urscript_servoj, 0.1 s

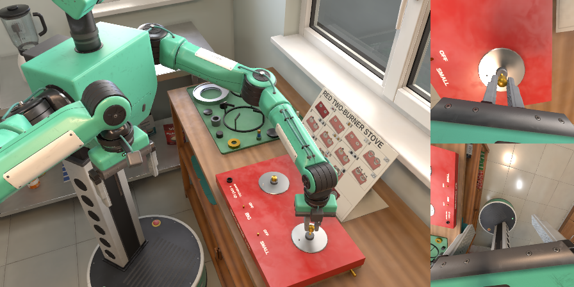R joints 118 65 -88 123 -64 106 -100, 421 -302 482, -1 0 -100, -30 -95 0, 110. L joints 78 6 -93 47 83 -78 158, 747 40 124, 1 0 -100, 91 42 1, 18. Torso joints 756. Base. Camera 876 -677 1055, -40 65 -65, 87 49 -6
servoj([2.0511, 1.1373, -1.5297, 2.1532, -1.1245, 1.8453, -1.7522]) # right
rq_move(0) # right
servoj([1.3574, 0.1026, -1.6234, 0.8271, 1.4557, -1.3650, 2.7494]) # left
rq_move(213) # left
set_torso([0.756])
set_base([0.000, 0.000, 0.0000])

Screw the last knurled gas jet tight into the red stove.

servoj([1.3384, 0.0938, -1.6237, 0.8085, 1.4455, -1.3497, 2.7418]) # left
rq_move(255) # left
